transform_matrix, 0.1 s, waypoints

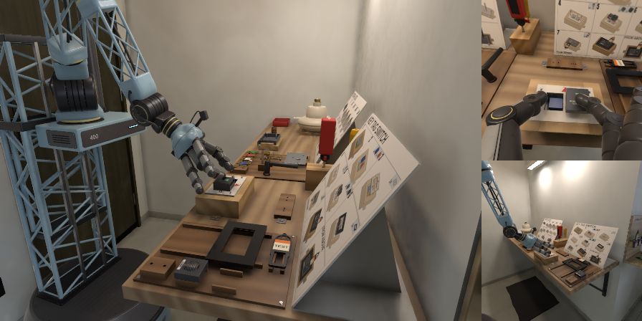R 689 -86 90, 79 9 -61, 13 -99 2, 51, tips 0 -39 175, 30 125 157, 0 35 177, -30 122 159. Base. Camera 1051 -843 384, -36 88 -30, 93 37 -1
matrix: 0.599 0.134 0.790 0.689 0.098 -0.991 0.094 -0.086 0.795 0.021 -0.606 0.090; gripper: 0.051; thumb: 0.000 -0.039 0.175; index: 0.030 0.125 0.157; middle: 0.000 0.035 0.177; ring: -0.030 0.122 0.159
base: 0.000 0.000 0.000

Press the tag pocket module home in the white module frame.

matrix: 0.607 0.135 0.783 0.689 0.084 -0.991 0.105 -0.086 0.790 0.002 -0.612 0.088; gripper: 0.052; thumb: 0.000 -0.038 0.175; middle: 0.000 0.037 0.178; ring: -0.030 0.125 0.157
base: -0.001 0.000 0.000
